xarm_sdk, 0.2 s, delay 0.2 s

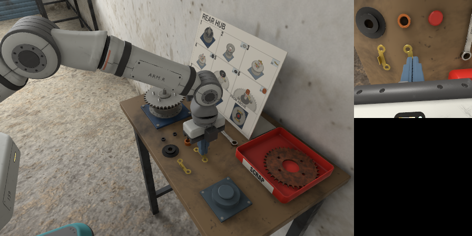R 734 -133 36, 0 0 -100, 99 13 0, 0. Base. Camera 498 -594 605, 25 72 -65, 93 -36 -4
arm.set_servo_cartesian([734.4, -133.3, 35.7, -179.9, -0.3, 97.7])
arm.set_gripper_position(1)
base.move(0.0, 0.0, 0.0)

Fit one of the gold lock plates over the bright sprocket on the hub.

arm.set_servo_cartesian([736.8, -82.8, 104.2, -179.9, -0.3, 97.8])
arm.set_gripper_position(0)
base.move(-0.1, 0.0, 0.0)
